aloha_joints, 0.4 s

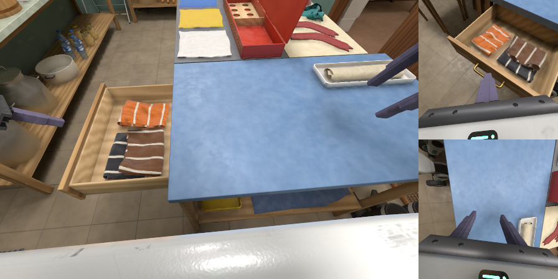R joints 112 87 -88 117 97 -97 -49, 394 -404 991, 25 5 -97, 95 -18 24, 71. L joints 86 69 -103 63 133 -61 -67, 546 455 812, 33 -48 -81, -73 -68 10, 0. Torso joints 292. Base. Head -5 56. Camera 141 -6 1249, 56 -5 -83, -9 -100 0
[1.497, 1.212, -1.802, 1.104, 2.318, -1.068, -1.163, 0.00, 1.951, 1.519, -1.528, 2.048, 1.695, -1.692, -0.852, 0.55, 0.292, 0.000, 0.000, 0.000, -0.087, 0.977]

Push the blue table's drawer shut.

[1.424, 1.177, -1.789, 1.070, 2.347, -1.021, -1.202, 0.00, 1.951, 1.519, -1.528, 2.047, 1.695, -1.692, -0.852, 0.55, 0.292, 0.000, 0.000, 0.000, -0.088, 0.976]
